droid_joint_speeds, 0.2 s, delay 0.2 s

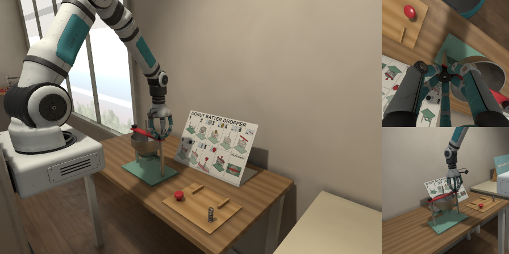R joints -15 28 111 0 40 -52, 539 128 229, 0 0 -100, 41 91 0, 27, tips 0 -24 147, 20 -7 147, 12 16 147, -12 16 147, -21 -7 147. Torso joints 786. Base. Camera -89 -681 609, 68 66 -32, 70 -72 -1

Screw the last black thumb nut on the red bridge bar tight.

[0.00, -0.02, 0.02, -0.02, 0.00, 1.95, 0.96, 0.000, 0.108, -0.072, -0.134, 0.041, -0.123, -0.086, -0.120, -0.123, 0.083, -0.118, -0.120, 0.135, 0.043, -0.122, 0.000, 0.000, 0.000, 0.00]
